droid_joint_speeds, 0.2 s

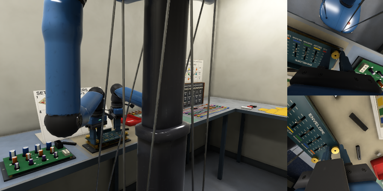R joints -13 -10 112 0 -102 -58, 364 -151 56, 0 0 -100, 94 -34 0, 30. L joints -44 -12 114 0 -102 58, 279 23 55, 0 0 -100, -24 97 0, 30. Torso joints 798. Base. Camera -479 417 408, 73 -67 -15, -67 -74 2

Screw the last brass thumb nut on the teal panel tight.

[0.00, 0.01, -0.01, 0.00, 0.00, -2.06, 0.68, 0.01, 0.01, -0.02, 0.00, 0.01, 2.11, 0.68, 0.000, 0.000, 0.000, 0.00]
